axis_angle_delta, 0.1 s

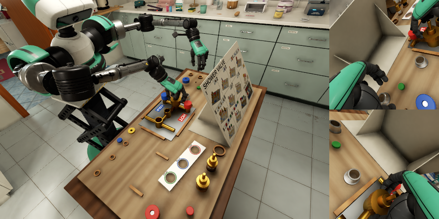R 537 48 77, -1 1 -100, 100 5 -1, 49, tips 14 15 124, 24 78 125, 7 78 125, -10 43 55, -22 42 51. L 595 271 144, 0 0 -100, -70 71 0, 47, tips 15 -15 124, 23 -77 125, 6 -78 125, -10 -40 66, -21 -39 59. Base. Camera 738 -545 604, -30 66 -69, 94 34 -8

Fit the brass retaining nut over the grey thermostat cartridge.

right position: 0.1 0.0 0.0; rotation: 0.00 0.00 -1.00 26.0; gripper: 3.4; thumb: 0.4 2.3 -0.4; index: -0.1 -1.1 -0.2; middle: 0.0 -1.1 -0.3; ring: 0.0 0.0 0.0; little: 0.1 0.0 0.0
left position: 0.1 0.0 0.0; thumb: 0.0 0.0 0.0; index: 0.0 0.0 0.0; middle: 0.0 0.0 0.0; ring: 0.0 0.0 0.0; little: 0.0 0.0 0.0
base: 0.0 0.0 0.0
